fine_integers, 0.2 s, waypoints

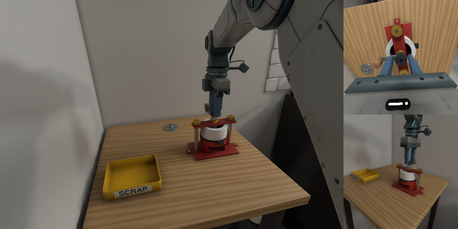R 655 -105 160, -1 0 -100, -100 6 1, 39. Camera 123 159 407, 90 -18 -41, -22 -98 -4
65493,-10501,15970,21450,-22879,-75,3874

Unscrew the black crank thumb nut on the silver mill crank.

65410,-10534,15959,17598,-25941,45,3873
